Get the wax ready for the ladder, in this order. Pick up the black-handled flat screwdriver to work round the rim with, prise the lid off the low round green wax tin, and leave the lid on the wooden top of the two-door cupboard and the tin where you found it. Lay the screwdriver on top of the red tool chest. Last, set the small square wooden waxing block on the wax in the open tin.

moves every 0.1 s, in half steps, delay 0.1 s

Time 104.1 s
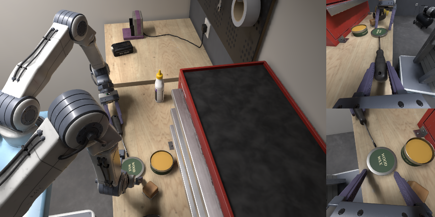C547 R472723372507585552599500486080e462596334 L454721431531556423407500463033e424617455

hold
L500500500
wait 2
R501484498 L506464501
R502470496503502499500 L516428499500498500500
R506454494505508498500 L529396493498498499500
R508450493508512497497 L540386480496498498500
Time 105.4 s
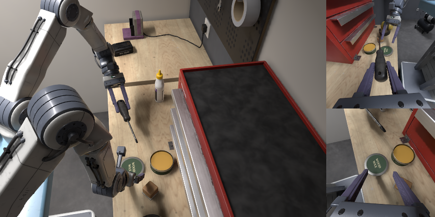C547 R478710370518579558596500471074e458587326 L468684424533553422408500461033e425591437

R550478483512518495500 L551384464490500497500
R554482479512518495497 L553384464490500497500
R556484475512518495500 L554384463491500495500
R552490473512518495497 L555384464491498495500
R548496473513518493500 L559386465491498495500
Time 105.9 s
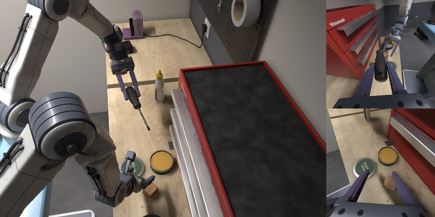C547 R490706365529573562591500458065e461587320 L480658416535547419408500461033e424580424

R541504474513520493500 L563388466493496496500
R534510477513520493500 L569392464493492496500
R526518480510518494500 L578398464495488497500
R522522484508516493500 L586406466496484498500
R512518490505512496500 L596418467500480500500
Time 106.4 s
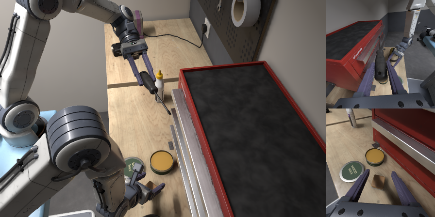C547 R497708360540566563584500446065e469593319 L494636408540544419410500456033e423574413

L605430467502476501500
L616448469505470503500
L623468472506464506500
L624496475510460507500
L619520481510460507500
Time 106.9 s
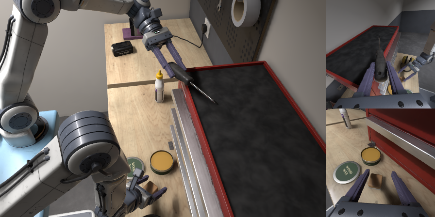C547 R498710359544565562582500443065e470595319 L522624401556549433424499435033e427573405

L595538487510468507500
L569546493506476506500
L539546498504484505500
L519540499
L506524501502496501500
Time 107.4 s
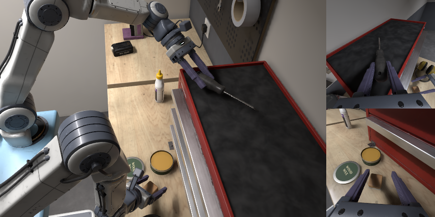C547 R498710359544565562582500443065e470595319 L537632399564554446436499423033e433575403

L502512501502498501523
hold
L500502500500500500500
hold
hold
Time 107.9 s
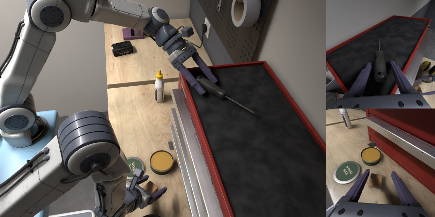C547 R498709359544565562582500443065e470595319 L537634399565555447437500422056e433575403

hold
R486506501502496501500 L493474505
R474516502502492501500 L485448512
R478536504 L473422522
R489552503 L462414530
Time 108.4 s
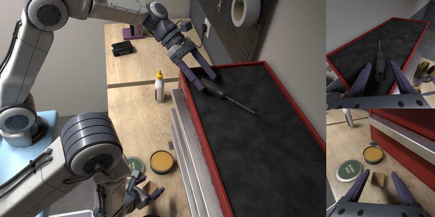C547 R495712360541564564584500445065e472598320 L535627400565555447437500422056e430573402

R500552504 L457410534
R503540504 L457414534
R501522503 L470438523
hold
R500502500
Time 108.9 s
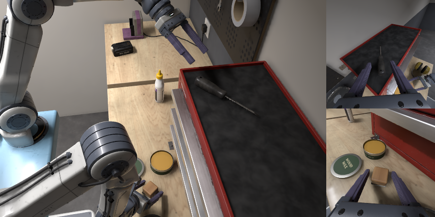C547 R495720361541564564584501446065e476606323 L527611406565555447437500422056e423570402

R500500500498500499492
hold
R500500500500500500492
R500500500500500500492
R500500500500500500492
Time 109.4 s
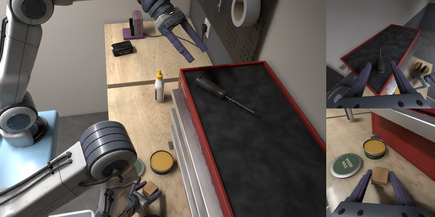C547 R495720361541565564584500446045e476606323 L527611407565555447437500422056e424570402

R500500500500500500492
R500500500500500500492
hold
R500500500500500500492
R500500500500500500492
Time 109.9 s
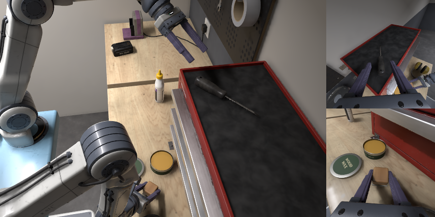C547 R495720361541565564584500446041e476606323 L527611407565555447437500422056e424570402

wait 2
R503470508500498500500
R508442520
R514426546500494500500
R522434570500492500500
R530452593500488500500
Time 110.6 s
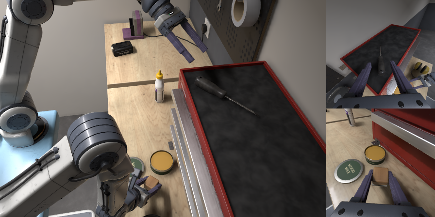C547 R497711366540565565585500448041e468595324 L527611406565555447437500422056e424570402

R534474604500488500500
R531496600500488500500
R525514586500490500500
R518526557500492500500
R512530533
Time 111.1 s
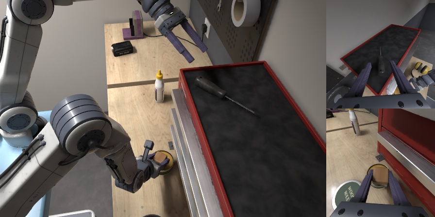C547 R503708387534565568589500455041e465597332 L527611406565555447437500422056e424570402

R506526514503498499500
R502518505
R500510500
hold
hold
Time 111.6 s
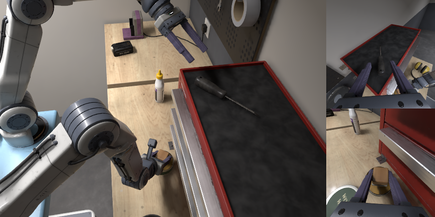C547 R504713390533564569590500457041e467602334 L527611407565555447437500422056e424570402

hold
R500500500500500500519
hold
hold
hold
R496488491
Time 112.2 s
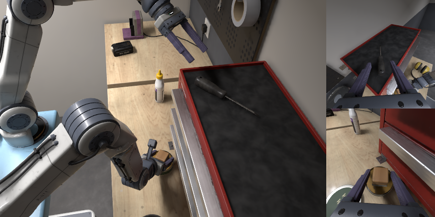C547 R504713390533564569590500457060e467602334 L527611407565555447437500422056e424570402

R489468478
R479444462500500500510
R470430450
R464424440
R462422439
